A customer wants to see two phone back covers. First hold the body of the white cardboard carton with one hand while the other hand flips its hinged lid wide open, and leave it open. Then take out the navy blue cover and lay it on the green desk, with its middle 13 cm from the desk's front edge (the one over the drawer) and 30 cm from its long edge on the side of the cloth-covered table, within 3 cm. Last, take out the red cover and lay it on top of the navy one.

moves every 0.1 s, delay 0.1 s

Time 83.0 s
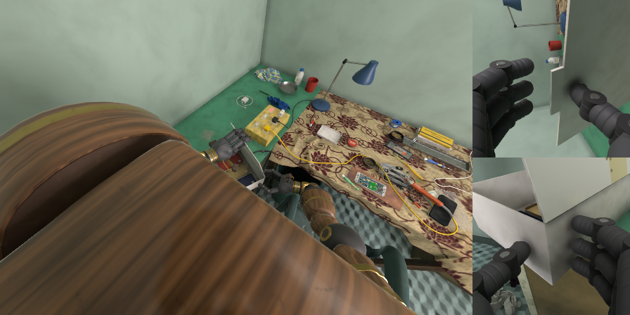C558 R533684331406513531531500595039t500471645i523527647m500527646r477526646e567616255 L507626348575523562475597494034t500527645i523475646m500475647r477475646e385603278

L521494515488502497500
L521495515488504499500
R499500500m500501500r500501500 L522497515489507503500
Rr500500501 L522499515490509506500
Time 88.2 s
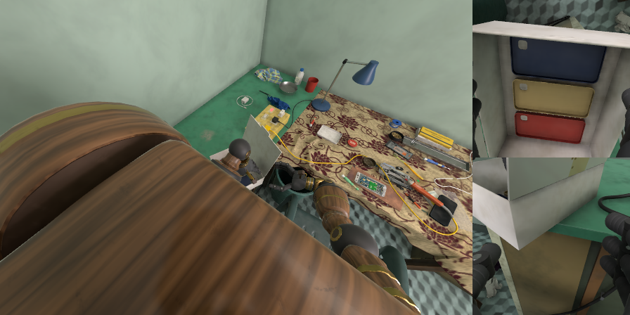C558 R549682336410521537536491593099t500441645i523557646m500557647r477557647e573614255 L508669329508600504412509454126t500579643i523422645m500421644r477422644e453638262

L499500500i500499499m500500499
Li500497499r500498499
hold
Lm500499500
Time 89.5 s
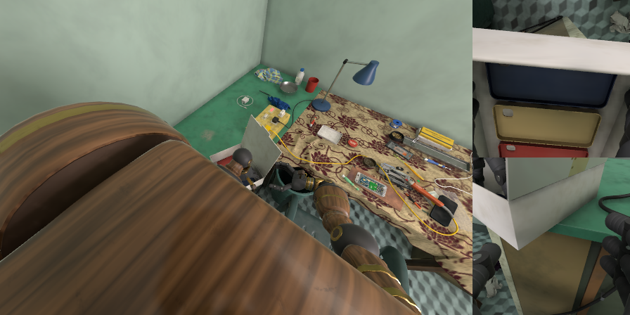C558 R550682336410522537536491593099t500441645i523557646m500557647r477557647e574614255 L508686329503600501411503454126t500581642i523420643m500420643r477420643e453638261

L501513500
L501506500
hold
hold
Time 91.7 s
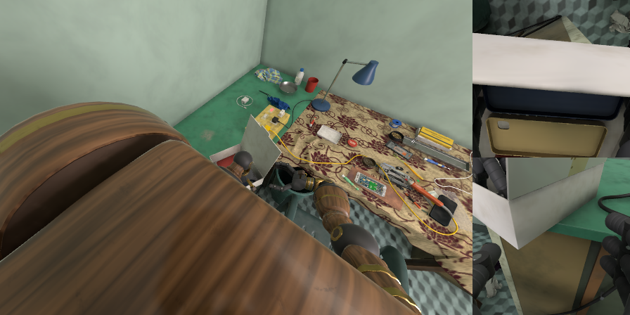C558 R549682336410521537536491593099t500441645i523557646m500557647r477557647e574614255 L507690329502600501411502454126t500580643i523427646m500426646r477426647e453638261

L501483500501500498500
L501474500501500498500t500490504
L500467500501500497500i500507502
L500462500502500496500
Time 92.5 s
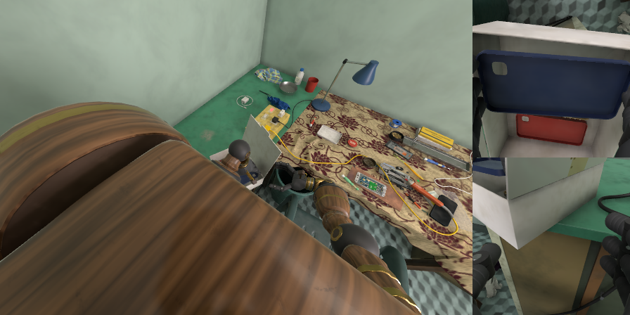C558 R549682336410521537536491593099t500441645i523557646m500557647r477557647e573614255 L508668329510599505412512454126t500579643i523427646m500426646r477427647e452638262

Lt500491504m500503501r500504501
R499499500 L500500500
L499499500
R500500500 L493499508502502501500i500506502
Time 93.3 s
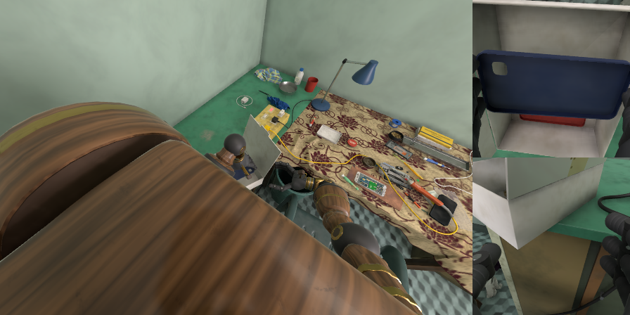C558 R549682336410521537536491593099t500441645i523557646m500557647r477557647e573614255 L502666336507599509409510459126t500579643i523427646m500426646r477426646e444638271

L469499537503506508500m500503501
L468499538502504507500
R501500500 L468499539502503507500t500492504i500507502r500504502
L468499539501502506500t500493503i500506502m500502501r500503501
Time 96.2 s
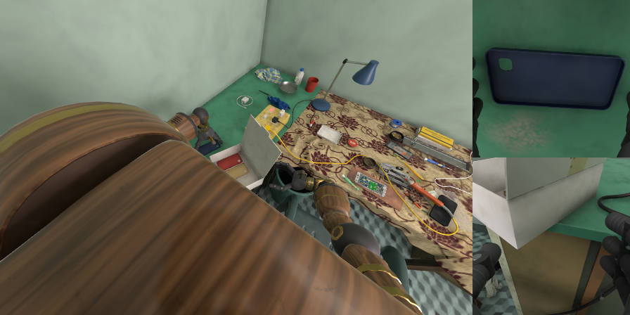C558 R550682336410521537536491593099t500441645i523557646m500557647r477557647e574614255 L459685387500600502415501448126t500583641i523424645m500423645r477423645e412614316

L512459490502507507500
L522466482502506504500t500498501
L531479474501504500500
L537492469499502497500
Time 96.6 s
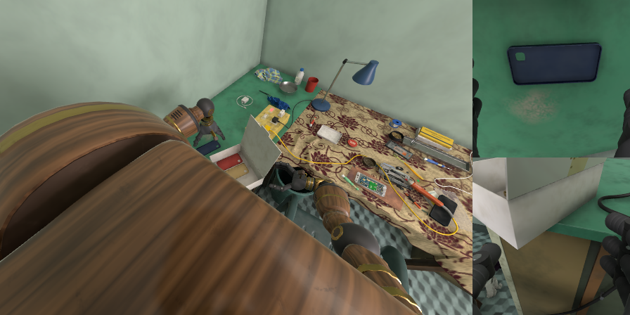C558 R549682336410521537536491593099t500441645i523557646m500557647r477557647e574614255 L465668383492599506410495456126t500580643i523423645m500423645r477422645e411613317

L538501468498500495500
L535504471498499494500
L531504474498498494500
L525504478498498495500
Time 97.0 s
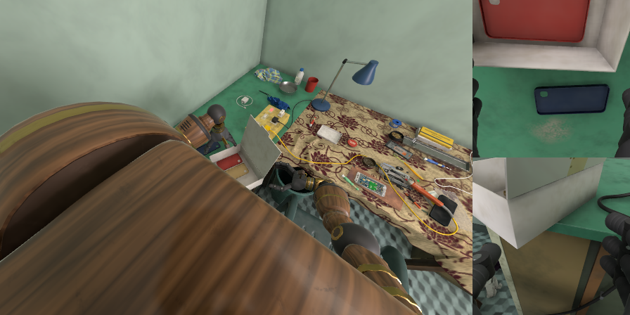C559 R549682336410521537536491593099t500441645i523557646m500557647r477557647e573613255 L480667370498600505410501457126t500580643i523423645m500423645r477422645e419622309

R499499499 L520503482498498495500
R501500500 L514502489
hold
L502500500
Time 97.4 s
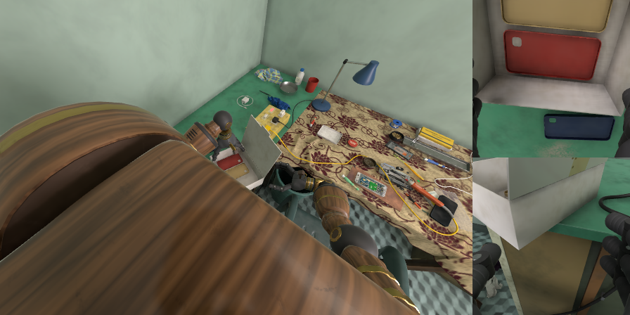C558 R549682336410521537536491593099t500441645i523557646m500557647r477557647e573614255 L490669362505600503411505454126t500580643i523423645m500423645r477422645e426628303

hold
hold
hold
L498499500
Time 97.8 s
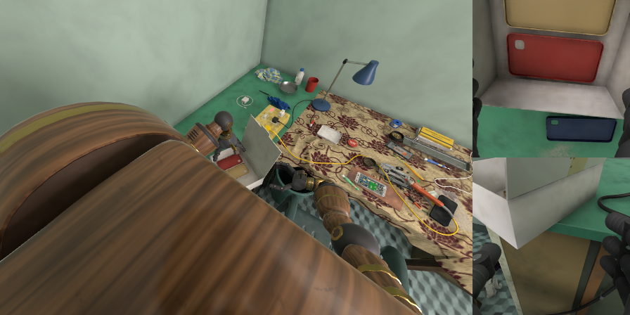C558 R550682336410521537536491593099t500441645i523557646m500557647r477557647e574614255 L490669362505600503411505454126t500580643i523423645m500423645r477422645e426628303

L498499499
L499500499
hold
hold
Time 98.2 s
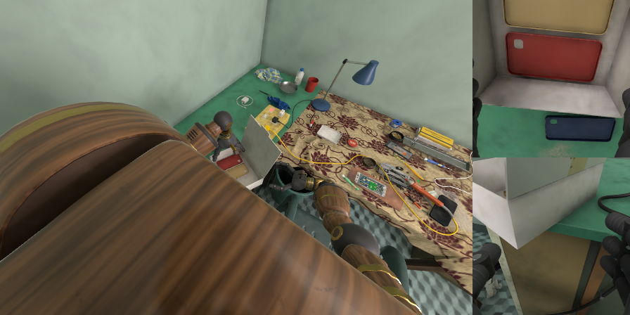C558 R549682336410522537536491593099t500441645i523557646m500557647r477557647e574614255 L490669362505600503411505454126t500580643i523423645m500423645r477422645e426628303

L500511500t500501499i500499499m500498499r500499499
L500524500500500501500t500502498i500497498m500497498r500498498
L500531500t500502499
L500531500499501501500i500498499r500498499
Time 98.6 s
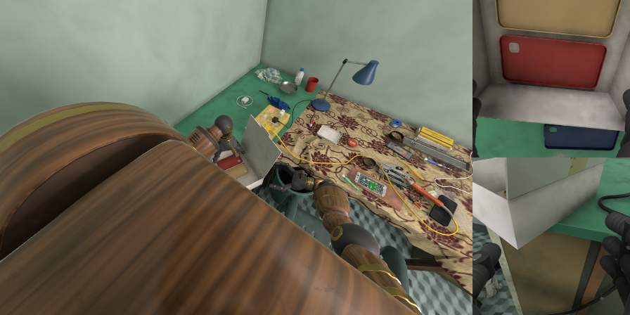C558 R549682336410522537536491593099t500441645i523557646m500557647r477557647e574614255 L490676362504600502411504454126t500580642i523421644m500421644r477422644e427629301

L500529500
L500525500500500501500
L500520499
L500514499
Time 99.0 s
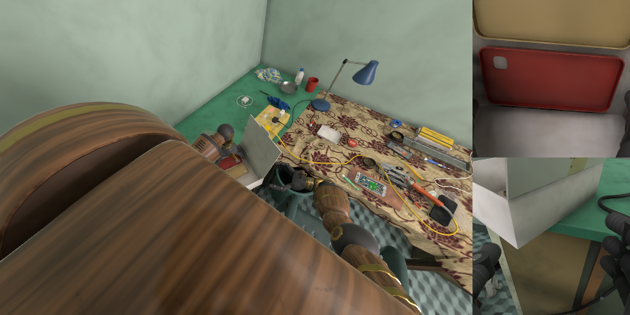C558 R549682336410522537536491593099t500441645i523557646m500557647r477557647e574614255 L490688362502600501411502454126t500581642i523420643m500420643r477420643e432632297

L500507500
hold
hold
hold
Lt500493504i500505503m500504502r500506503
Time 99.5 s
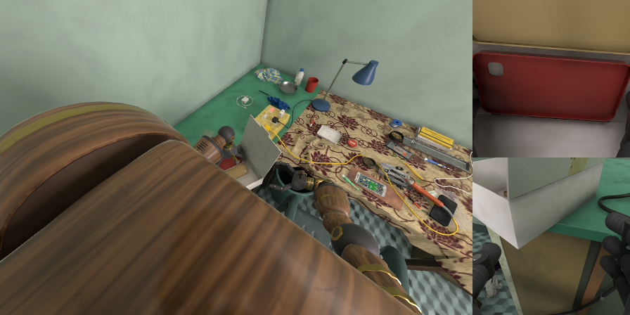C558 R549682336410521537536491593099t500441645i523557646m500557647r477557647e574614255 L490690362502600501411502454126t500583641i523420643m500420643r477420643e433633296

hold
Li500505503
Lt500493503i500506502m500503502r500505502
hold
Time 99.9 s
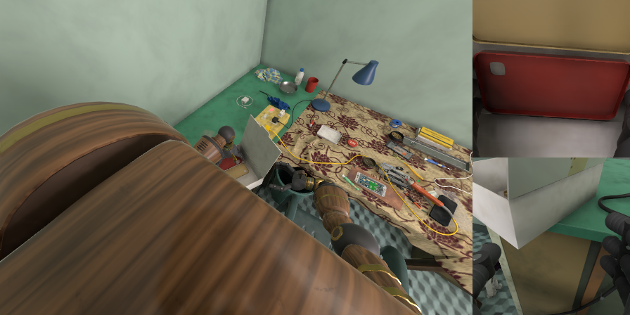C558 R549682336410521537536491593099t500441645i523557646m500557647r477557647e574614255 L490690362501600501411502454126t500581642i523423645m500423645r477424645e433633296

Lt500496501m500503502
Lt500497501i500499500m500499500r500499500
R500499500 L500503499t500493503i500502501m500503501r500502501
R500500501 Lt500489505i500504502m500505502r500504502
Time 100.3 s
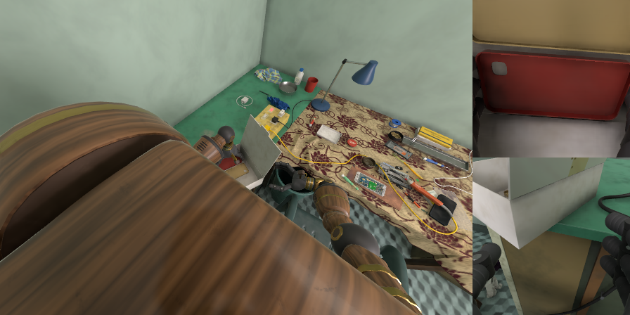C558 R550682336410521537536490593099t500441645i523557646m500557647r477557647e574614256 L490690362502600502411502454126t500581642i523424645m500423645r477424646e433633297

Lt500487505i500506502m500506502r500506502
hold
L499503500t500487505i500506502m500505502r500505502
Lr500505502
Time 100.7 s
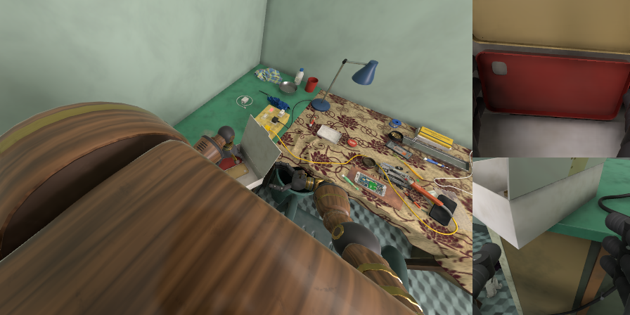C558 R549682336410521537536491593099t500441645i523557646m500557647r477557647e574613256 L490690362502600502411502454126t500580642i523426646m500426646r477426646e433633297

L500503499
hold
Li500506502m500506502r500506502
Lt500490505m500505502r500505502
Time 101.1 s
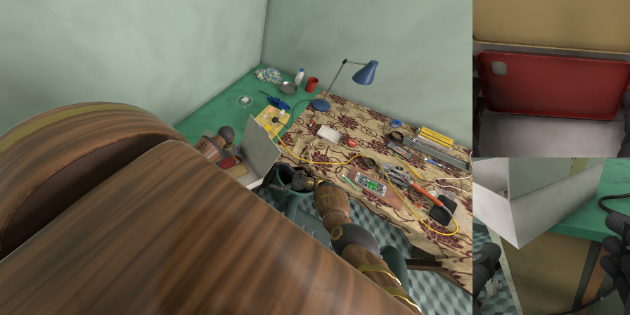C558 R549682336410521537536491593099t500441645i523557646m500557647r477557647e574614255 L490690362502600501411502454126t500579643i523426646m500426646r477426646e433633296

L500500500t500492504i500505501m500504501r500504501
L500494500i500504501m500503501
L500485500t500491504m500503501r500504501
L501476500t500490504i500505502m500504501r500505501
R500499500 L501468500501500499500t500491504r500505502
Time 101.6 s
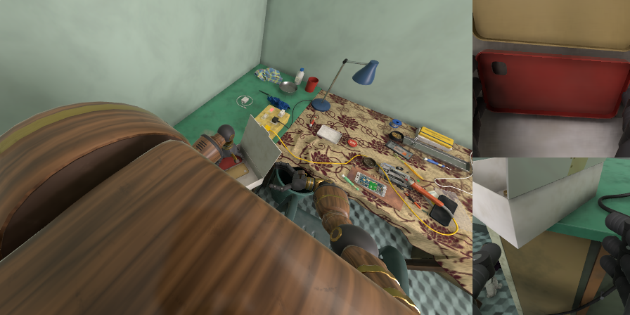C559 R549682335410522537536491593099t500441645i523557646m500557647r477557647e573614254 L490687362502600501411502454126t500579643i523426646m500426646r477426646e432632297

L500463500
L500463500500501498500
L500466501t500492503
L499476500500500499500
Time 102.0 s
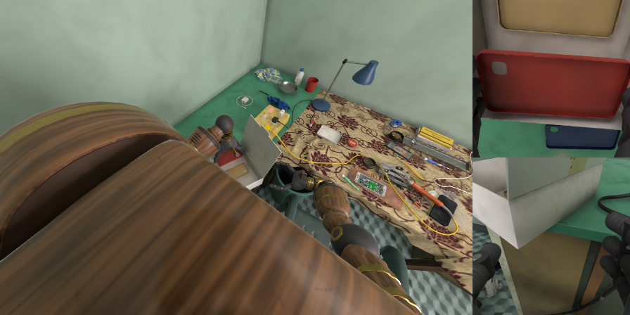C558 R549682336410521537536491593099t500441645i523557646m500557647r477557647e574614255 L490672362504600502411505455126t500579643i523426646m500426646r477426646e427629302

L500489500
hold
L500500500
hold
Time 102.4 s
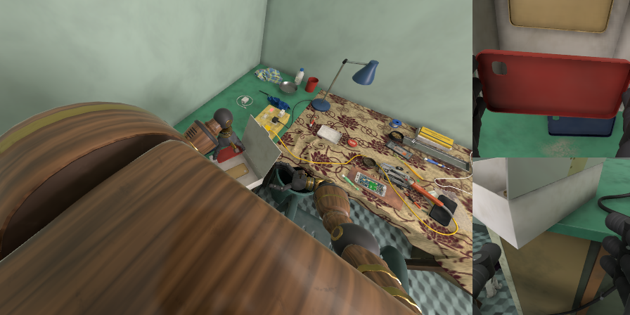C558 R550682336410521537536491593099t500441645i523557646m500557647r477557647e574614255 L490665362505600503411506455126t500579643i523426646m500426646r477427646e425627305

L494500504500500501500m500504502
L484500512501501503500
L475499520501502504500
L469499525501502505500i500506502
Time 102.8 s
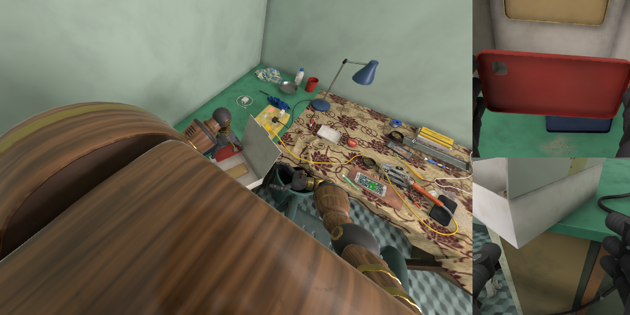C558 R549682336410521537536491593099t500441645i523557646m500557647r477557647e574614255 L488666364504600503411504455126t500579643i523426646m500426646r477427646e423625307

L465500528501501505500t500491504
L464502529501500505500
L464508529501498503500
L466517527500495501500
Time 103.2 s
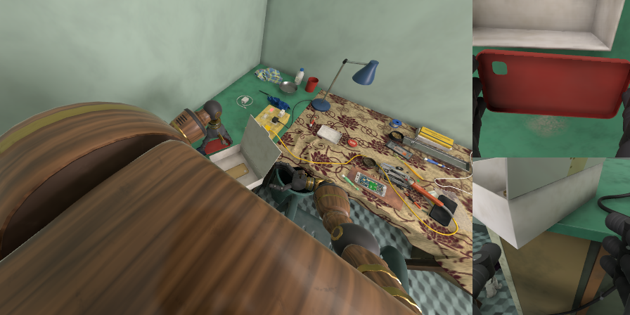C558 R550682336410521537536491593099t500441645i523557646m500557647r477557647e574614255 L473666376495600504410498457126t500579643i523427646m500426646r477427646e414616315

L472526521499494498500
L481533514499494495500
L488534508499494495500
L493530504499496496500
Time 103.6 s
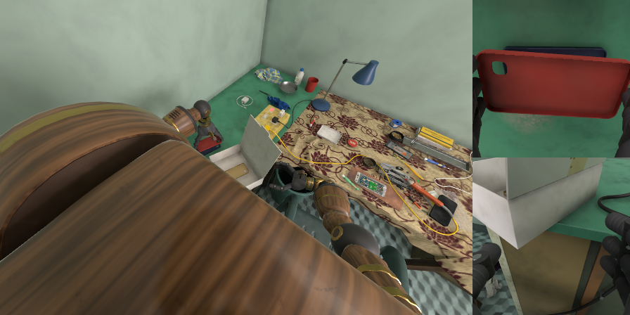C558 R550682336410522537536491593099t500441645i523557646m500557647r477557647e574614255 L461677386498600502413499450126t500579643i523427646m500426646r477427646e410612317

L496523503500498497500
L497517502
L498511501
L500505500t500492503
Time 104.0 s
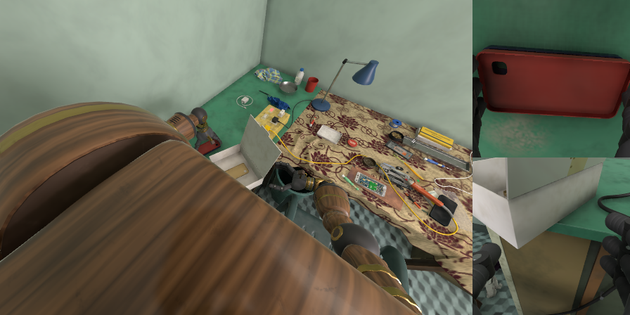C558 R549682336410522537536491593099t500441645i523557646m500557647r477557647e574614255 L458688388502600501416503446126t500579643i523427646m500426646r477427646e412615316

hold
hold
hold
L500501500t500496502i500503501m500502501r500503501
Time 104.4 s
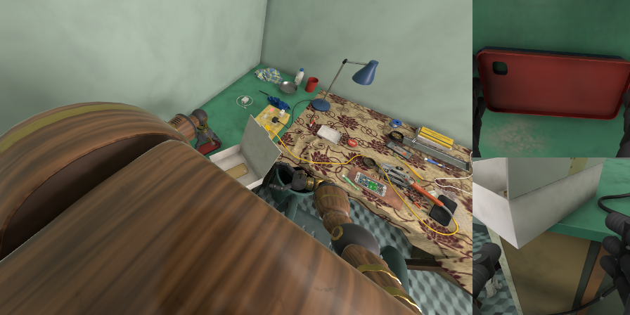C558 R549682336410521537536491593099t500441645i523557646m500557647r477557647e574614255 L458689388502600501416502446126t500580643i523427646m500427647r477427646e413615315

Lt500500501i500499500m500499500r500499500
L500500500t500501499i500498500m500498499
L500498500500500500500t500502499i500497500m500497499r500497499
L500490499501500501500t500503498i500497499m500497498r500497498
L501481498501502502500t500503498
L503475497503505504500t500499500i500498499m500498499r500497499
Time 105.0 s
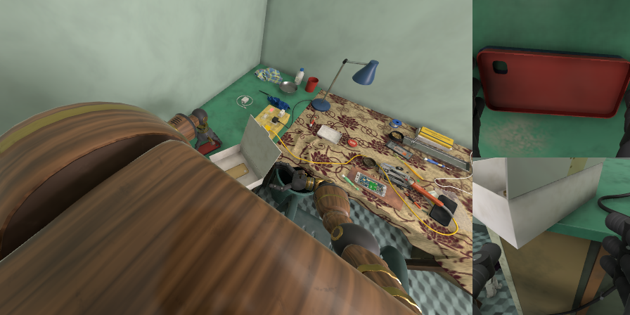C558 R550682336410521537536491593099t500441645i523557646m500557647r477557647e574614255 L458688388502600501416502446126t500582642i523424646m500424646r477425646e412615315

L503473496504507506500i500498499r500498499
L504470495506508509500t500497501i500499499
L507468493507510509500t500498501
L514469484508511508500
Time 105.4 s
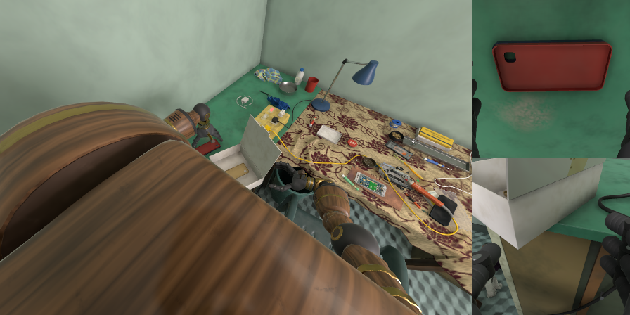C558 R549682336410521537536491593099t500441645i523557646m500557647r477557647e574614255 L459676386493599509411497455126t500581642i523422645m500422644r477422644e409612316

L522473475508511506500
L529483468507508503500
L532493464506505499500
L533499462505502496500
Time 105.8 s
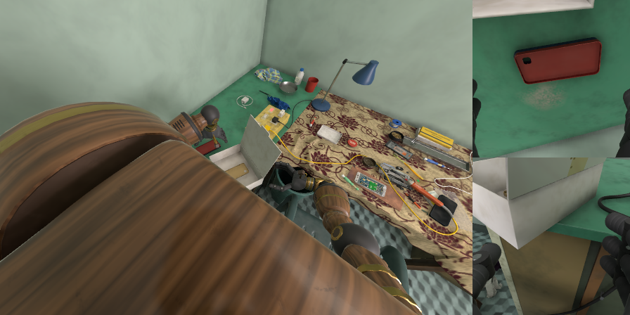C558 R550682336410521537536491593099t500441645i523557646m500557647r477557647e574614255 L468665377487597522405494468126t500580642i523422644m500422644r477422644e410617310

L533501462504500494500
L533502462502498493500
L533502462501496492500
L531501466501495492500
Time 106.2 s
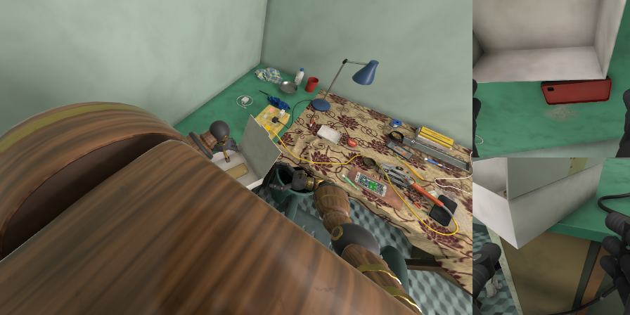C558 R549682336410521537536491593099t500441645i523557646m500557647r477557647e574614255 L481664362494596528405503469126t500580642i523422644m500422644r477422644e421629292

L527501470500494492500
L522501475499495493500
L517501480499496495500
L510501489
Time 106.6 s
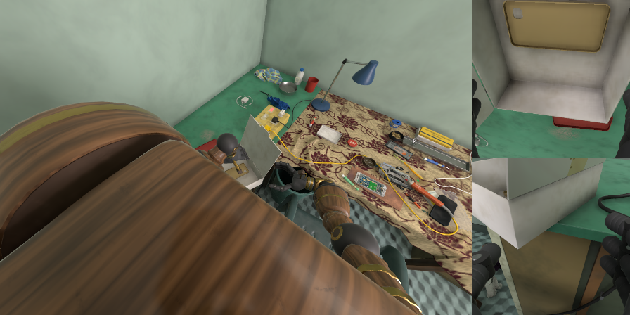C558 R549682336410521537536491593099t500441645i523557646m500557647r477557647e574614255 L495665347504596528409515461126t500580642i523422644m500422644r477422644e435636273

L503500496500499499500
hold
hold
L499500500
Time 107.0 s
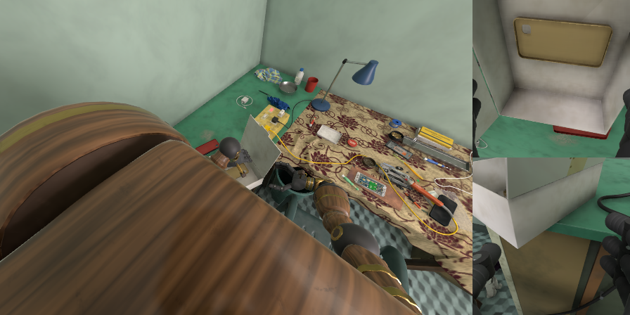C558 R549682336410521537536491593099t500441645i523557646m500557647r477557647e573614255 L497665344505596528410517459126t500580642i523422644m500422644r477422644e438637268

hold
L503500500
R501500500 L504500501
hold
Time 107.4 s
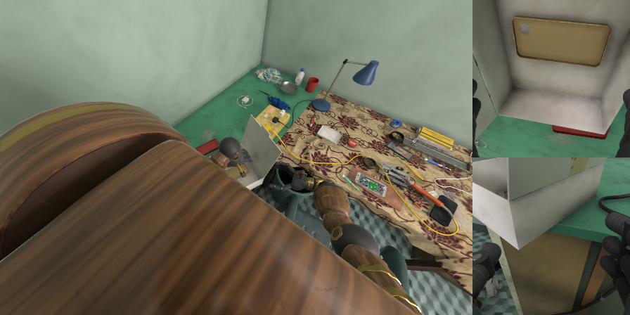C558 R550682336410521537536491593099t500441645i523557646m500557647r477557647e574614255 L498665344506596528410517459126t500580642i523422644m500422644r477422644e439637268

hold
hold
L500513500
L500526501
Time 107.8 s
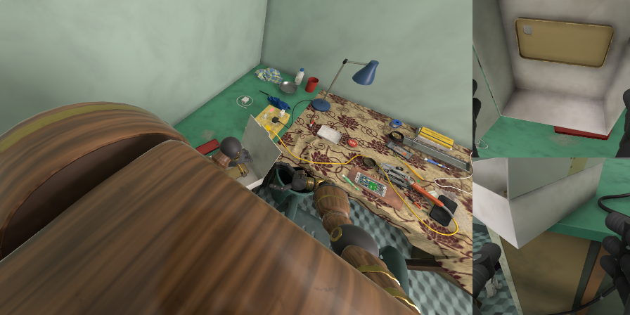C558 R550682336410521537536491593099t500441645i523557646m500557647r477557647e573614255 L498665344506596528410517459126t500580642i523422644m500422644r477422644e440637268

L500531501500499500500
L501530501
L501526501
L501520500
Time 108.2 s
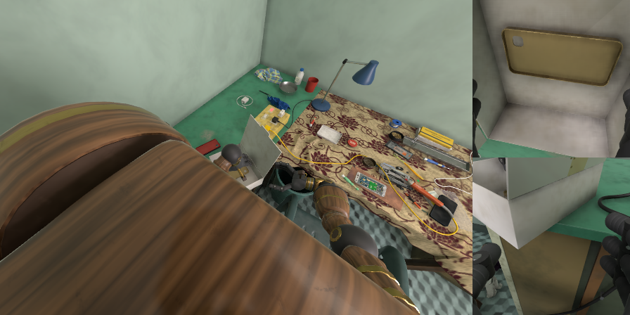C558 R549682336410522537536491593099t500441645i523557646m500557647r477557647e573615254 L499678345505596528411517458126t500580642i523422644m500422644r477422644e440637265

L500511500
hold
hold
hold
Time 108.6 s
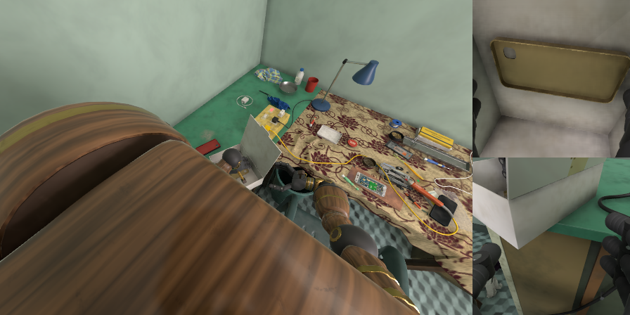C558 R549682336410521537536491593099t500441645i523557646m500557647r477557647e573615254 L499684345505596528411517458126t500580642i523422644m500422644r477422644e440637264

hold
hold
L499499500
hold
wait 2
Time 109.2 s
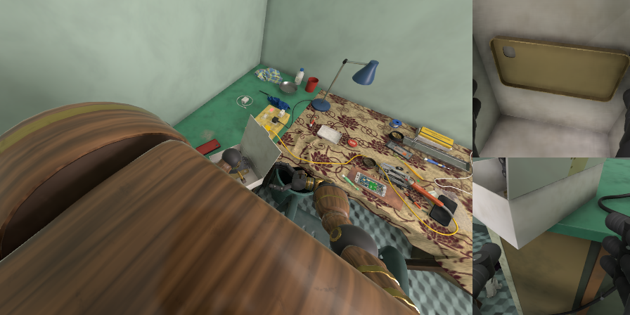C558 R549682336410521537536491593099t500441645i523557646m500557647r477557647e573615254 L498683345505596528411517458126t500580642i523422644m500422644r477422644e439637264

Lt500508494i500491494m500492494r500492494
Lt500511492i500489492m500489492r500489492
Li500490493
Lt500508495r500494496
Lt500510494i500493496m500493496r500493496
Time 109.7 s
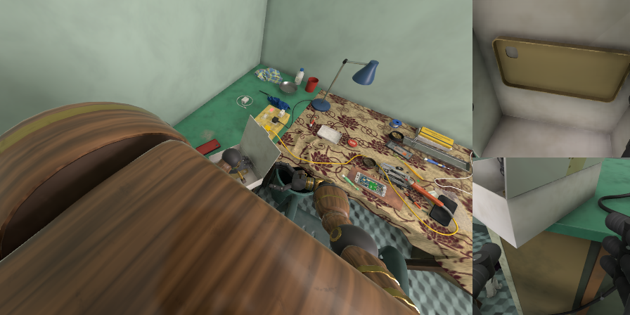C558 R549682336410521537536491593099t500441645i523557646m500557647r477557647e573615254 L498683345505596528411517458126t500584639i523416640m500416640r477416639e439637264

Lt500511493i500492495m500492495r500492496
L499496500t500511492i500490494m500490494r500490495
L498490501t500512491i500489494m500489494r500489494
L498483503t500514490i500488493m500488493r500488493
L497477504t500516489i500487492m500487492r500487492
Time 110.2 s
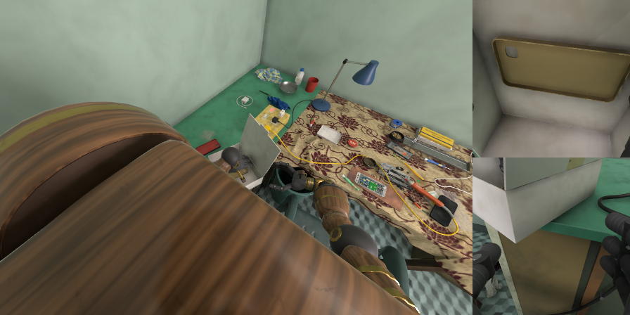C559 R549682335410521537536491593099t500441645i523557646m500557647r477557647e573614254 L498681345505596528411517458126t500584639i523416639m500416640r477416640e438637265

R500499499 L497479502t500517488i500486492m500486492r500486492
R500499500 L498489501t500517487i500485491m500485491r500485491
R500500502 Lt500519485i500485490m500484490r500484490
Lt500520484i500484489m500484489r500484489
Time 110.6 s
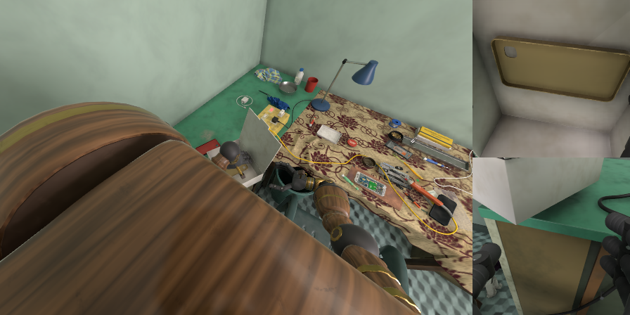C558 R549682336410521537536491593099t500441645i523557646m500557647r477557647e573614255 L497674346505596528411517458126t500584639i523415639m500415639r477415640e437637269

Lt500522483i500483489m500483489r500483489
Lt500523481i500482488m500482487r500482487
Lt500524481m500481487r500481487
R501499499 L500499501t500524480i500481487m500481486r500480486
